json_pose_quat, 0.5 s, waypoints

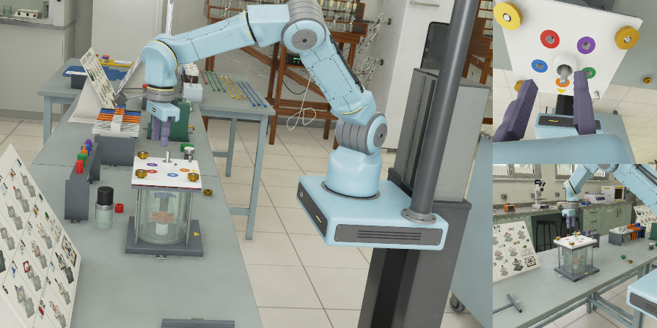R 614 97 1045, 1 1 -100, 36 -93 0, 43. Base. Camera 664 1474 1421, -19 -94 -29, -98 16 12
{"arm": {"position": [0.614, 0.097, 1.045], "rotation": [0.003, -0.983, -0.185, -0.005], "gripper": 0.043}, "base": [0.000, 0.000, 0.000]}

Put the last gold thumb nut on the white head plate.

{"arm": {"position": [0.549, -0.031, 1.027], "rotation": [0.004, -0.944, -0.329, -0.001]}, "base": [0.000, 0.001, 0.000]}
